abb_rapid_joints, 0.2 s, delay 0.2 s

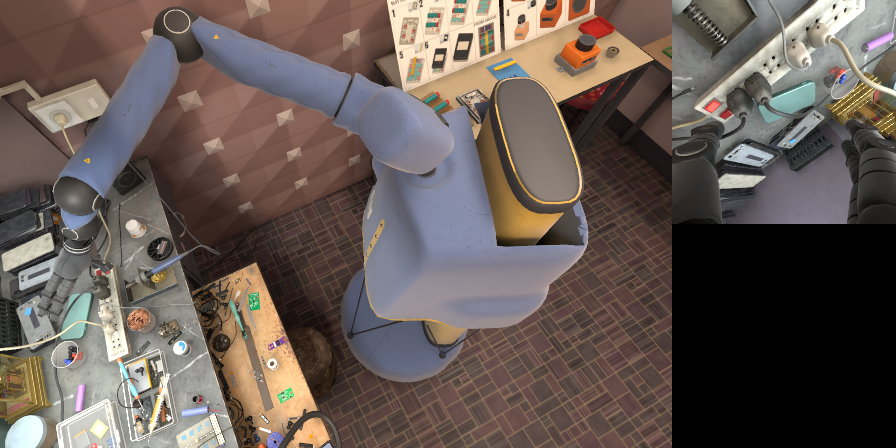R joints 114 17 -113 91 -50 -4 94, 960 98 876, 51 27 -82, 18 89 41, 152, tips 0 -91 177, 15 90 178, -15 91 178. Torso joints 458. Base. Camera 205 457 1849, 4 -47 -88, -100 2 -6
MoveAbsJ [113.5,16.8,-112.9,90.6,-49.8,-4.2,93.6], vmax, fine, tool0;
g_MoveTo 152.3;
Set_thumb [0.0,-90.9,177.1];
Set_index [15.2,90.4,177.9];
Set_middle [-15.2,90.8,178.0];
Set_torso [458.3];
Set_base [0.0,0.0,0.0];

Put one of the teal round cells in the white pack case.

MoveAbsJ [119.3,21.0,-115.5,98.5,-49.0,3.6,75.2], vmax, fine, tool0;
g_MoveTo 127.6;
Set_thumb [0.0,-75.2,176.7];
Set_index [15.2,71.3,178.4];
Set_middle [-15.2,71.6,178.4];
